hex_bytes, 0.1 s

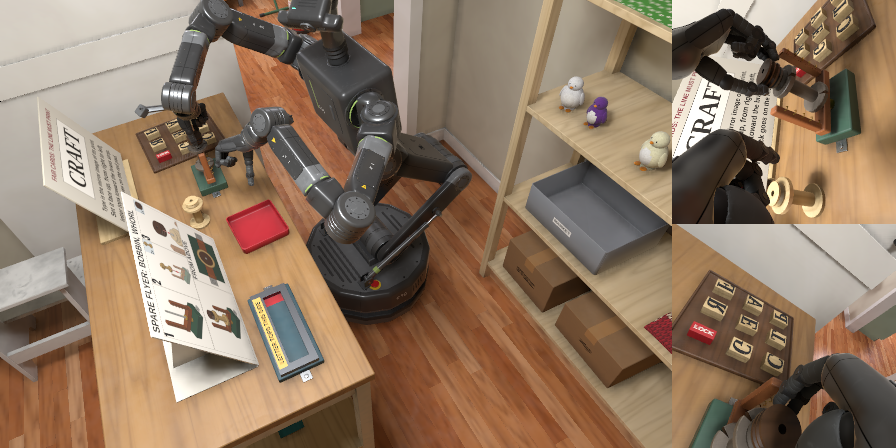R -481 859 1120, 0 100 0, -25 0 97, 42, tips 15 18 124, 24 75 126, 7 75 125, -10 40 66, -22 39 60. L -348 876 974, -28 93 -24, 82 10 -56, 72, tips 15 12 123, 15 -106 124, 6 -44 74, -10 -40 66, -21 -39 60. Base. Camera 1852, -6 75 66, 100 8 0

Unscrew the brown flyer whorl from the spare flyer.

7FB7FD8047FC7FF6E1BFB8008008008008008008007F3800800800800800800800800800800800800800415800800800800800800800800800800800800800800800800800800
